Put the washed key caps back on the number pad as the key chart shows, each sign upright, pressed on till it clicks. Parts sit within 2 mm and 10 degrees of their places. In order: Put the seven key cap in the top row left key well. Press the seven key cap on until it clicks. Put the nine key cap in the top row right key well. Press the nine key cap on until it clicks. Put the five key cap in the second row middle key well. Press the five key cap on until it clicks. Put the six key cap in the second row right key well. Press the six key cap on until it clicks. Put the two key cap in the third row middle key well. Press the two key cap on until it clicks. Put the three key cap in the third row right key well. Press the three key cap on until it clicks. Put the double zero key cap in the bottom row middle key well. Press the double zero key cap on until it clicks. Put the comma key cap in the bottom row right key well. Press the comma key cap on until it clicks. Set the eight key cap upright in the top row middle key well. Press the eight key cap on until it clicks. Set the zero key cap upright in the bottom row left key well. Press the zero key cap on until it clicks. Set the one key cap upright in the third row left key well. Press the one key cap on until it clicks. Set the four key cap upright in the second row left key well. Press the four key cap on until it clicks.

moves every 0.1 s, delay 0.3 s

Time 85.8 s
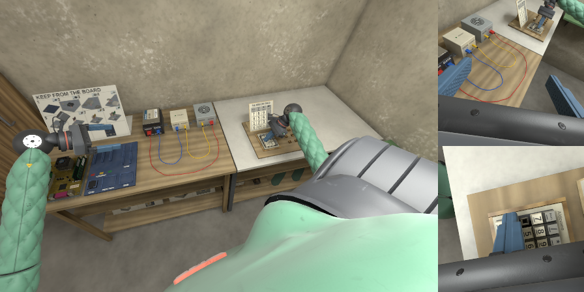C551 R569695423451587488476500597000e618660305 L405625369574542553558501418110e374657226

R499510498
R499510498
hold
hold
R499500498
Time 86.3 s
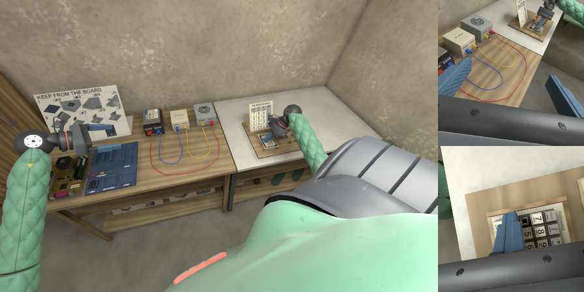C551 R570696425451586489476499597000e618661307 L405626369574542553558501418110e375657228

R501491498500499499528
R510486501500493498500
R522484504501486498500e527473523
R530488507501480497500e538460532
R537492510502475497500e534458536
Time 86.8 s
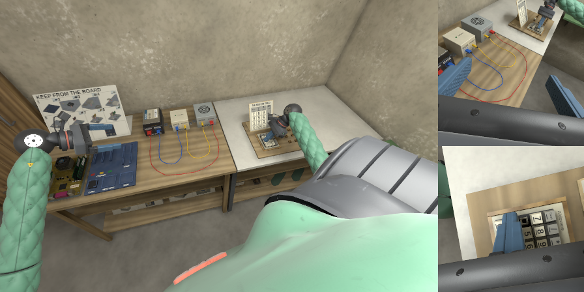C551 R571694424452587486472500596016e620659307 L405625369574542553558501418110e375657226

R538495512502472497500
R539497516503467497500
R537498518503464496500
R534498519504463496500
R529497520505463497500e512455541
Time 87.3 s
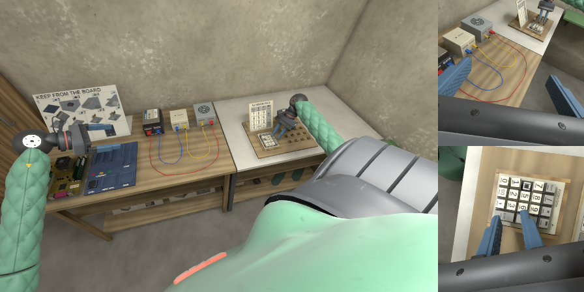C551 R589691430467590470432500573028e635639323 L404625369574542553558501418110e374657226

R523498520505463498500e509456539
R518498521505463499500e499467535
R511502520505465499500
R506504519505469500500
R502507515504475500500
